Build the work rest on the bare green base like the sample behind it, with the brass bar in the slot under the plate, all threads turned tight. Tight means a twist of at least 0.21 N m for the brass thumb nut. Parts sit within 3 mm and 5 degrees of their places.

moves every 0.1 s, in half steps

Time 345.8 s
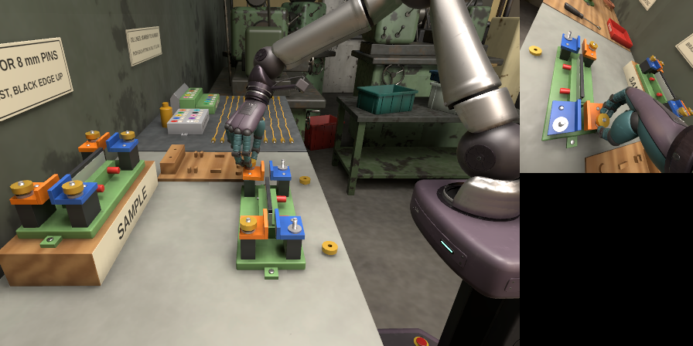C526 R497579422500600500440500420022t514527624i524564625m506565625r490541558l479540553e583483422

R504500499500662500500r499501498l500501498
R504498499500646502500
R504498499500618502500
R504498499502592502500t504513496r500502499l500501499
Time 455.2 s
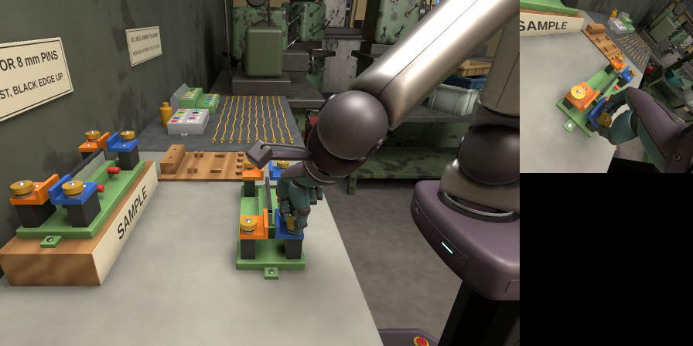C526 R518581360500600500484500599020t514530624i524563625m505565625r490541558l478540552e592473358

R504500503500612500500
R504500501500604500500r500501499l500501499
R504500501500592498500
R506500501498582498500
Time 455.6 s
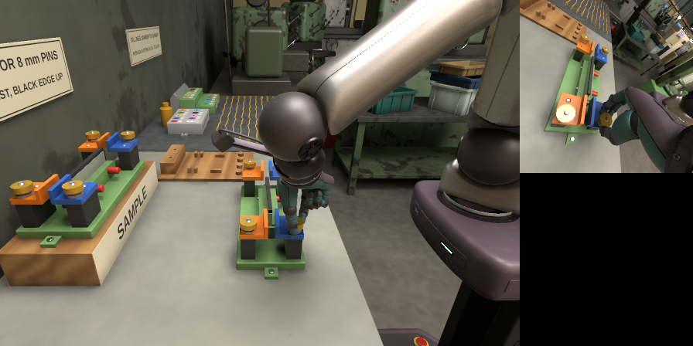C526 R518581360500600501540500592018t509530624i524562625m505566625r490542557l478541551e582479350

R506498501498572498500t511533485m500482492r500501499
R506498499498564500500
R506498499500550500500
R506498499500532500500t514533486
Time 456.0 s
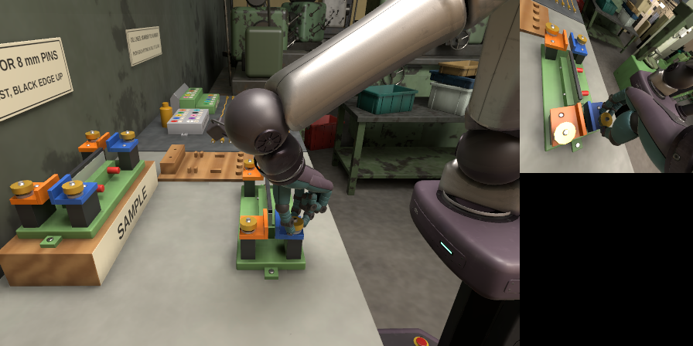C526 R518581360500600501567500574018t508531623i525562625m505566625r490542556l478541551e576483347

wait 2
Rt516533485i496483493
hold
Rt513526490i496487495m501486494
Rt504509498i498496499m500495498
Rt499499500i499501500m500501500
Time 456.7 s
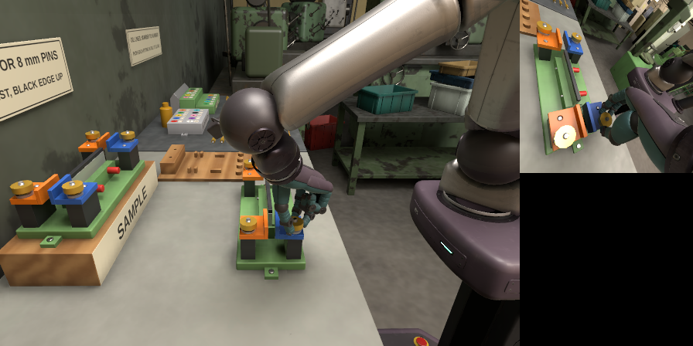C526 R518581360500600501571500571018t509531623i526562625m506566625r490542556l478541551e575483347

Rt499497500i499503500m499503500
R506500499498500500500t500495500i500505500m499505500
Rt504483500i501516500m500516500r500500503l500500503
Rt506485500i500517499m501511500r500499504l500499503
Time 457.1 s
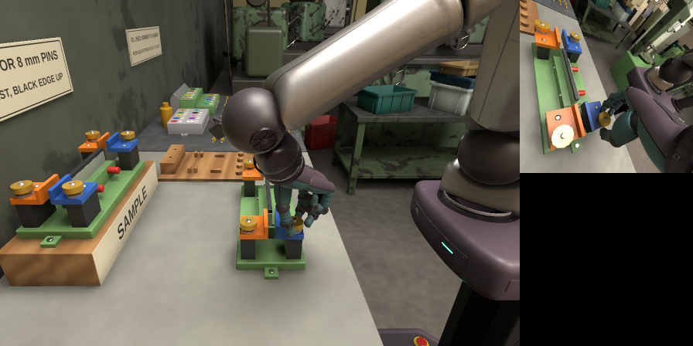C526 R519581360500600500571500571032t508524624i526569625m505572625r490542556l478541552e575483347

Rt506490501i498512500r500498507l501497504
R502498502i497502500r500499504l501498505
Rr500500504l500500503
Rr500500502l500500503
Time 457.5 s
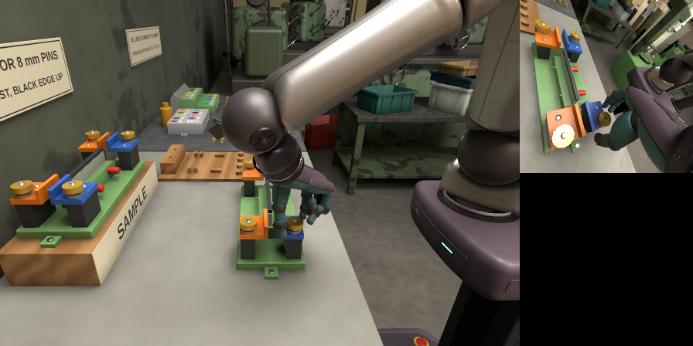C526 R518581360500600500571500571051t514514625i524580625m506579625r490541563l478539557e575483347

Ri500499500r500500502
R502496502r500500502l501500502
R502480502t501500500r500500502
R502460500
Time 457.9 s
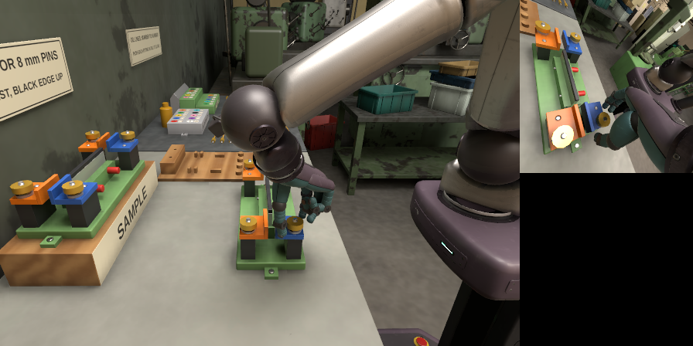C526 R518579360500600500571500571050t515514625i524579625m506579625r490541566l479539559e576483347

R509430495r500499501
R519408485
R538394468
R555392450
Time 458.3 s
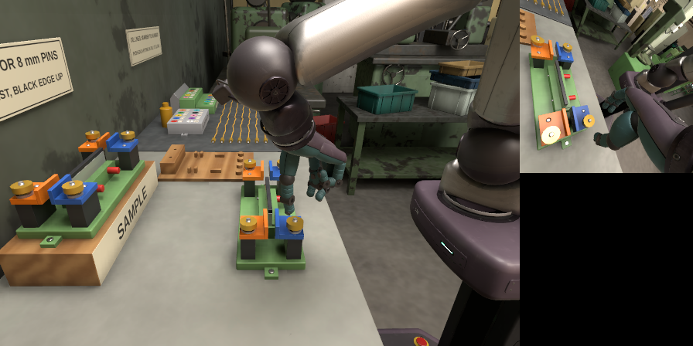C526 R522565356500600500571500571050t515514625i524579625m506579625r490540566l479539559e582479351

R566404440
R567422438
R557444448
R542462462
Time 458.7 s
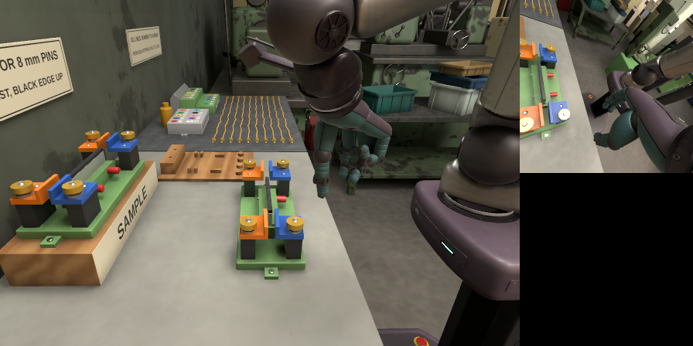C526 R531553347500600500571500571050t515514625i524579625m506579625r490540566l479539559e591475355

R528478478
R514488490
hold
hold
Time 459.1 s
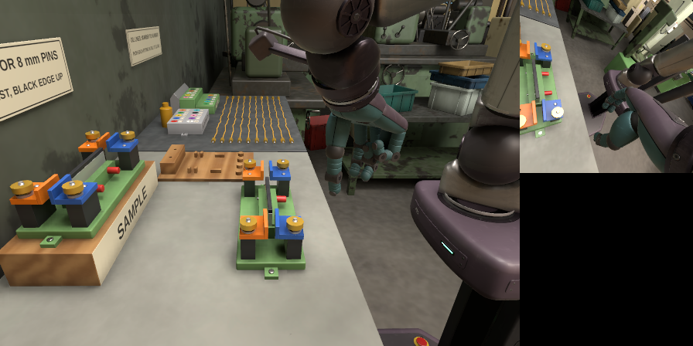C526 R534551344500600500571500571050t515514625i524579625m506579625r490540566l479539559e593474356

hold
hold
hold
hold
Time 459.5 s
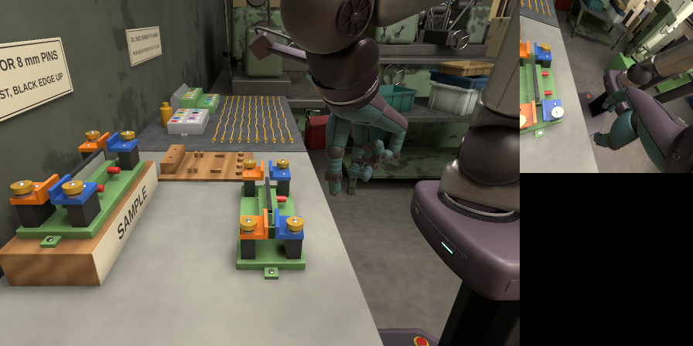C526 R534551344500600500571500571050t515514625i524579625m506579625r490540566l479539559e593474356

hold
hold
hold
hold
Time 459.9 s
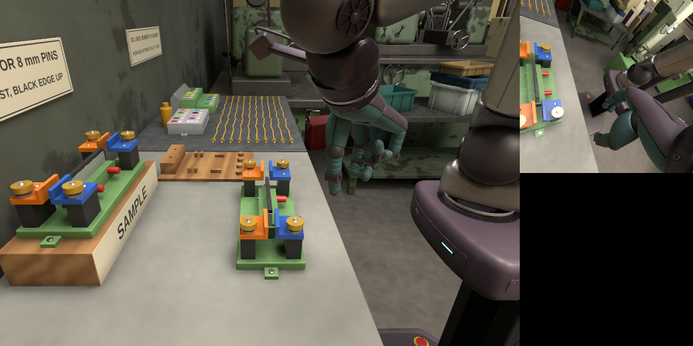C526 R534551344500600500571500571050t515514625i524579625m506579625r490540566l479539559e593474356

done
